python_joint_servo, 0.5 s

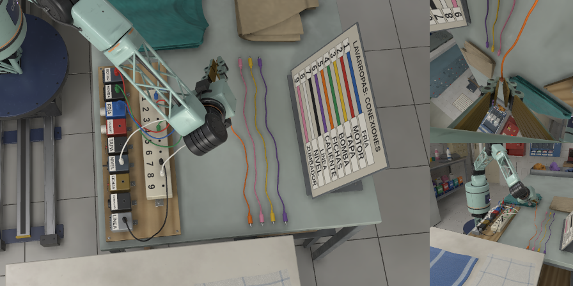R joints 46 60 63 47 95 13, 802 -442 136, 21 83 -52, -88 -7 -46, 11. Torso joints 13. Base. Camera 645 -1233 1686, 7 33 -94, 99 -11 4
arm.servo_j([0.799, 1.046, 1.092, 0.815, 1.666, 0.228])
arm.gripper.move(0.011)
torso.move(0.013)
base.move(0.000, 0.000, 0.000)

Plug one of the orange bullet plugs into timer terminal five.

arm.servo_j([0.833, 0.918, 1.213, 0.737, 1.530, -0.131])
arm.gripper.move(0.000)
